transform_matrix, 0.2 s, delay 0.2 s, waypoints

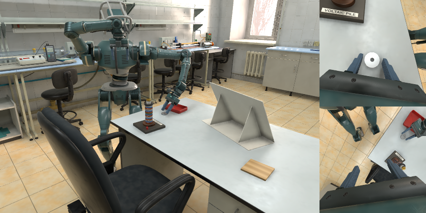R 361 40 408, -10 1 -100, 14 99 0, 80. L 345 337 27, 21 -58 -79, -94 -34 1, 56. Base. Camera 1824 99 618, -93 12 -35, 13 99 0
right matrix: -0.986 0.136 -0.099 0.361 0.135 0.991 0.010 0.040 0.099 -0.003 -0.995 0.408; gripper: 0.080
left matrix: 0.274 -0.940 0.205 0.345 -0.742 -0.342 -0.577 0.337 0.612 0.006 -0.791 0.027; gripper: 0.056
base: 0.000 0.000 0.000

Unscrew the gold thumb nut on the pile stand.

right matrix: -0.887 0.382 -0.261 0.379 0.368 0.924 0.104 0.051 0.281 -0.004 -0.960 0.368; gripper: 0.072
left matrix: 0.243 -0.958 0.154 0.351 -0.794 -0.288 -0.535 0.354 0.557 0.008 -0.831 0.098; gripper: 0.045
